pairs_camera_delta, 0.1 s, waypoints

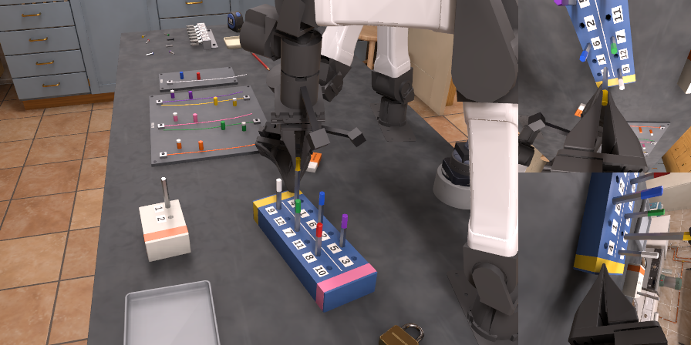R 62 26 869, -35 88 -34, -24 -43 -87, 0. L 62 -17 766, 2 73 68, -100 1 2, 7. Camera 555, -2 -83 -56

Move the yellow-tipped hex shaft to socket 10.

R: position x=+0 y=+0 z=+0 rotation rx=+0.5 ry=-0.1 rz=+0.1 | L: position x=+21 y=+23 z=-41 rotation rx=+0.3 ry=-2.6 rz=-1.0 grip=-7
